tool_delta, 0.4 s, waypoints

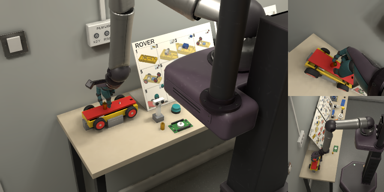R -161 792 1077, 0 100 0, -51 0 86, 8, tips 6 32 124, 24 64 126, 7 45 66, -10 41 60, -21 40 54. Base. Camera 884, 0 57 82, 100 1 0

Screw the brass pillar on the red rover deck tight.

R500501500500500500493t511519498i497480494m500500502r500500501l500500501 B500500500
